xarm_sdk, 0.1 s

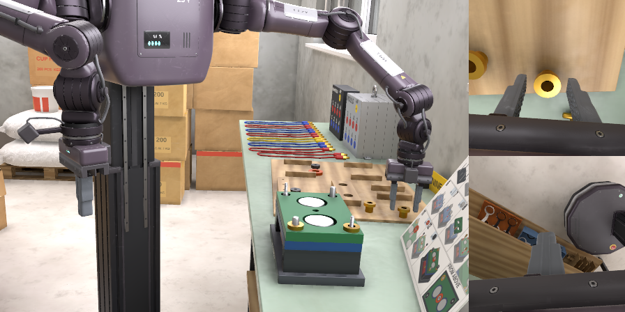R 369 -299 167, 0 0 -100, -100 0 0, 0. L 461 525 40, 0 0 -100, 73 68 0, 48. Base. Camera 1185 -591 491, -77 58 -26, 60 80 3
right.set_servo_cartesian([369.4, -299.2, 167.2, -179.8, 0.1, -89.7])
right.set_gripper_position(0)
left.set_servo_cartesian([461.1, 525.1, 40.0, -179.9, 0.0, 133.2])
left.set_gripper_position(370)
base.move(0.0, 0.0, 0.0)

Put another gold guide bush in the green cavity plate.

right.set_servo_cartesian([369.5, -299.1, 167.2, -179.9, 0.1, -89.7])
right.set_gripper_position(3)
left.set_servo_cartesian([461.4, 524.9, 40.0, -179.9, 0.0, 133.1])
left.set_gripper_position(169)
base.move(-0.1, 0.1, 0.0)
